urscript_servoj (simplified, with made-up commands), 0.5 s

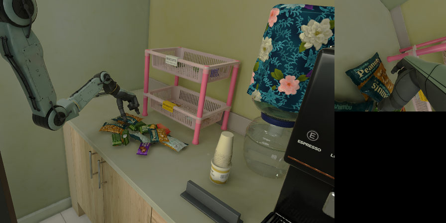R joints -12 7 101 -29 -73 -4, 623 -3 58, 2 -50 -87, 100 8 -2, 65, tips 20 0 149, 20 115 150, 8 52 89, -13 48 80. Torso joints 751. Base. Camera -292 -818 632, 77 49 -40, 56 -82 8
servoj([-0.2014, 0.1301, 1.7618, -0.5119, -1.2818, -0.0663])
rq_move(111)
set_thumb([0.020, 0.000, 0.149])
set_index([0.020, 0.115, 0.150])
set_middle([0.008, 0.052, 0.089])
set_ring([-0.013, 0.048, 0.080])
set_torso([0.751])
set_base([0.000, 0.000, 0.0000])

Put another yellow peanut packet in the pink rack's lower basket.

servoj([-0.2044, 0.1167, 1.7070, -0.5366, -1.2177, 0.0021])
rq_move(175)
set_thumb([0.020, 0.020, 0.149])
set_index([0.019, 0.095, 0.150])
set_base([0.000, 0.000, -0.0002])
